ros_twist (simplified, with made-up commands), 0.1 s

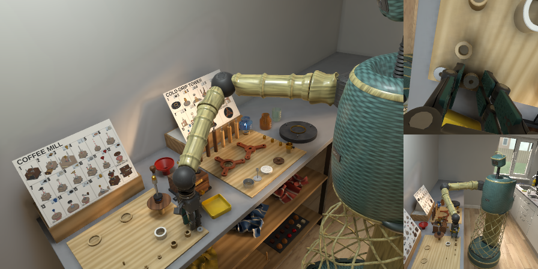R 728 -42 34, 0 -1 -100, 67 -74 1, 33. Base. Camera 585 813 968, 6 -85 -52, -99 0 -11

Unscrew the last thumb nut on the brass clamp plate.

twist: {linear: {x: 0.001, y: 0.004, z: 0.110}, angular: {x: 0.00, y: -0.01, z: -0.32}}
gripper: {position: 0.033}
cmd_vel: {linear: {x: 0.000, y: 0.000}, angular: {z: 0.00}}
